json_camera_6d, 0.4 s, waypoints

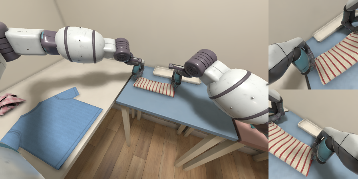R 244 -29 631, -9 70 71, 25 -67 69, 0, tips 22 50 133, 28 63 135, 9 56 78. L 32 -89 696, 7 74 67, -51 60 -61, 0, tips 23 -48 134, 28 -63 135, 9 -56 79. Base. Camera 440, 0 -72 -69
{"right": {"position": [0.244, -0.029, 0.631], "rotation": [-0.964, -0.240, 0.119, 0.253, -0.675, 0.693], "gripper": 0.000, "thumb": [0.022, 0.050, 0.133], "index": [0.028, 0.063, 0.135], "middle": [0.009, 0.056, 0.078]}, "left": {"position": [0.032, -0.089, 0.696], "rotation": [0.857, 0.297, -0.422, -0.510, 0.604, -0.612], "gripper": 0.000, "thumb": [0.023, -0.048, 0.134], "index": [0.028, -0.063, 0.135], "middle": [0.009, -0.056, 0.079]}, "base": [0.000, 0.000, 0.000]}

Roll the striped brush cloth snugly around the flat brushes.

{"right": {"position": [0.246, -0.032, 0.634], "rotation": [-0.962, -0.246, 0.116, 0.255, -0.670, 0.698], "gripper": 0.000, "thumb": [0.027, 0.067, 0.123], "index": [0.032, 0.046, 0.123], "middle": [0.009, 0.055, 0.079]}, "left": {"position": [0.034, -0.092, 0.699], "rotation": [0.859, 0.290, -0.423, -0.507, 0.601, -0.618], "gripper": 0.000, "thumb": [0.027, -0.066, 0.123], "index": [0.032, -0.048, 0.124], "middle": [0.009, -0.056, 0.079]}, "base": [0.000, 0.000, 0.000]}
